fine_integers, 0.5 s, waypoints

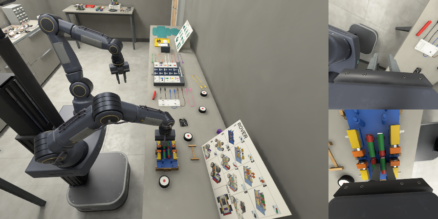R 552 -75 58, 0 0 -100, -100 2 0, 17. L 290 274 273, 0 0 -100, 95 32 0, 30. Base. Camera 488 -560 853, 8 70 -71, 100 -6 4
55175,-7532,5795,-21999,22423,42,1680,29001,27407,27279,18337,25478,-50,2971,0,0,0

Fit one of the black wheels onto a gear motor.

57428,-5862,12359,-23766,20452,-2344,5689,28947,27397,27270,18335,25476,-35,2971,-8,-7,-2
